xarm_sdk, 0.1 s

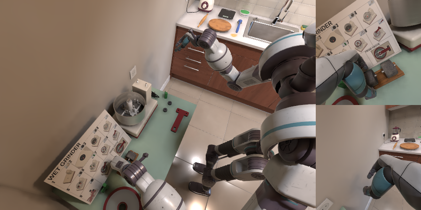R 559 -464 369, 63 10 -77, 17 -99 1, 17, tips 21 32 153, 23 84 155, 8 55 93. L 616 328 58, -1 -6 -100, -99 10 0, 52, tips 21 -9 154, 22 -107 155, 8 -55 93. Base. Camera 384 512 1030, 16 -56 -81, -94 -34 4
right.set_servo_cartesian([559.0, -464.4, 369.5, 179.4, -40.0, 10.0])
right.set_gripper_position(122)
right.move_thumb(21.1, 32.1, 152.8)
right.move_index(22.8, 84.2, 154.9)
right.move_middle(8.1, 54.9, 92.6)
left.set_servo_cartesian([616.3, 327.8, 57.8, 180.0, -3.2, -95.9])
left.set_gripper_position(371)
left.move_thumb(21.3, -8.6, 153.6)
left.move_index(21.5, -107.1, 154.8)
left.move_middle(8.3, -54.7, 92.7)
base.move(0.0, 0.0, 0.0)

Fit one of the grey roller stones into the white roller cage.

right.set_servo_cartesian([559.0, -464.3, 369.5, 179.5, -40.0, 10.0])
right.move_thumb(21.2, 31.8, 152.9)
right.move_index(22.1, 84.7, 154.9)
right.move_middle(8.0, 55.1, 92.1)
left.set_servo_cartesian([616.2, 326.4, 50.8, 180.0, -3.2, -95.9])
left.move_thumb(21.2, -8.5, 153.6)
left.move_index(21.6, -107.1, 154.8)
left.move_middle(8.3, -54.7, 92.8)
base.move(-0.1, 0.1, 0.0)
